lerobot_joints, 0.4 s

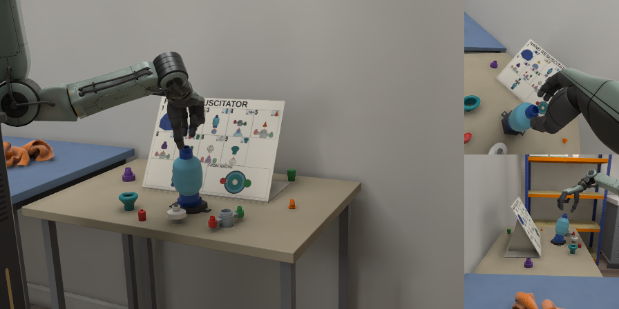R joints 55 -4 108 46 -85 -62, 441 -221 982, 21 10 -97, 95 20 22, 52, tips 19 20 149, 30 92 150, 8 92 150, -13 48 80. Torso joints 821. Base. Camera -890 -992 1328, 87 42 -25, 42 -91 -4
{"j1.pos": 55.1, "j2.pos": -3.8, "j3.pos": 108.4, "j4.pos": 46.4, "j5.pos": -84.8, "j6.pos": -61.9, "grip.pos": 46, "thumb_x.pos": 19.2, "thumb_y.pos": 20.5, "thumb_z.pos": 148.8, "index_x.pos": 30.5, "index_y.pos": 92.0, "index_z.pos": 149.6, "middle_x.pos": 8.0, "middle_y.pos": 92.0, "middle_z.pos": 149.8, "ring_x.pos": -13.2, "ring_y.pos": 48.3, "ring_z.pos": 79.8, "t1.pos": 821.3, "forward.pos": 0.0, "left.pos": 0.0, "turn_left.pos": 0.0}

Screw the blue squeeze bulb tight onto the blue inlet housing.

{"j1.pos": 54.3, "j2.pos": -4.0, "j3.pos": 106.4, "j4.pos": 46.2, "j5.pos": -82.8, "j6.pos": -62.8, "grip.pos": 46, "thumb_x.pos": 19.3, "thumb_y.pos": 20.2, "thumb_z.pos": 148.8, "index_x.pos": 30.4, "index_y.pos": 92.1, "index_z.pos": 149.6, "middle_x.pos": 8.0, "middle_y.pos": 92.1, "middle_z.pos": 149.7, "ring_x.pos": -13.2, "ring_y.pos": 48.7, "ring_z.pos": 79.8, "t1.pos": 821.3, "forward.pos": 0.0, "left.pos": 0.0, "turn_left.pos": 0.0}
